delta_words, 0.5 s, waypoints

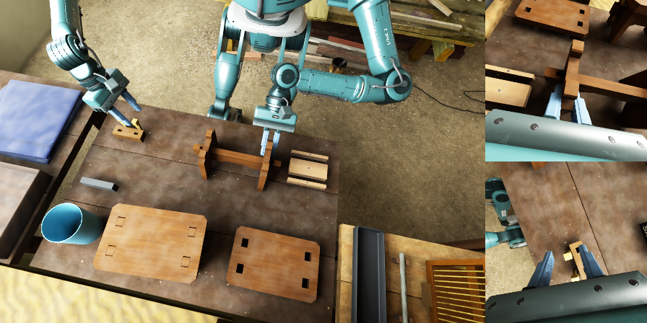R -308 605 409, 33 93 -14, -35 -2 -94, 45. L 90 622 303, -14 72 -68, -98 0 20, 16. Base. Camera 1397, 3 92 40, 100 -3 0

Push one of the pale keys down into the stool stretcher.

R left 20 down 2 away 5 tipaway 2 ccw 7 tipleft 1 L up 1 tipaway 0 close 16
